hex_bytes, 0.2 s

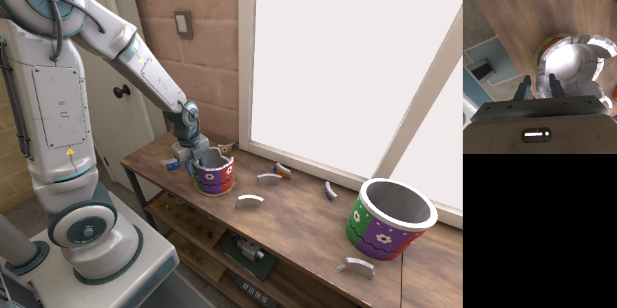R -134 480 550, 5 100 3, 79 -6 61, 38. Camera 579, -1 60 80, 100 2 0

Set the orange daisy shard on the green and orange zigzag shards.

7FD7FC7E1800800800A75
